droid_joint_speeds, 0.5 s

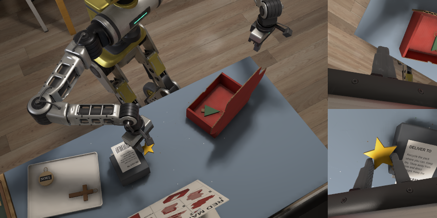R joints 95 77 -94 116 84 -81 37, 417 -340 109, 20 0 -98, 4 -100 1, 34. L joints 117 36 -112 76 112 -91 34, 521 230 214, -1 0 -100, -2 -100 0, 0. Torso joints 349. Base. Camera 792 -608 1235, -33 34 -88, 76 65 -4

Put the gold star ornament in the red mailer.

[0.01, -0.80, 0.01, -0.28, -0.02, -0.07, 0.63, 0.77, 0.00, 0.00, 0.00, 0.00, 0.00, 0.00, 0.00, 1.00, -0.002, 0.000, 0.000, 0.000]
